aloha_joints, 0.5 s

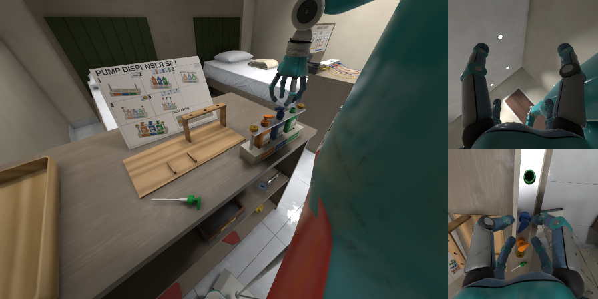R joints -24 91 1 108 85 -68 -115, 273 -573 975, 0 -1 -100, -60 80 -1, 44, tips 0 -29 123, 29 0 123, 0 29 123, -28 0 123. L joints 43 -10 4 118 -41 75 -114, 229 105 1459, -71 -41 57, -59 79 -17, 126, tips 0 73 123, 73 0 123, 0 -73 123, -73 0 123. Torso joints 577. Base. Head -52 41. Camera 128 -66 1179, 46 -59 -66, -78 -62 0
[0.753, -0.171, 0.071, 2.063, -0.716, 1.309, -1.983, 1.00, 0.000, 0.073, 0.123, 0.073, 0.000, 0.123, 0.000, -0.073, 0.123, -0.073, 0.000, 0.123, -0.418, 1.590, 0.014, 1.880, 1.477, -1.186, -2.000, 0.35, 0.000, -0.029, 0.123, 0.029, 0.000, 0.123, 0.000, 0.029, 0.123, -0.028, 0.000, 0.123, 0.577, 0.000, 0.000, 0.000, -0.902, 0.722]

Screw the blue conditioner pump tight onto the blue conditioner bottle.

[0.753, -0.171, 0.071, 2.061, -0.716, 1.309, -1.984, 1.00, 0.000, 0.073, 0.123, 0.073, 0.000, 0.123, 0.000, -0.073, 0.123, -0.073, 0.000, 0.123, -0.354, 1.515, -0.062, 1.864, 1.401, -1.199, -1.469, 0.36, 0.000, -0.029, 0.123, 0.029, 0.000, 0.123, 0.000, 0.029, 0.123, -0.028, 0.000, 0.123, 0.577, 0.000, 0.000, 0.000, -0.900, 0.721]
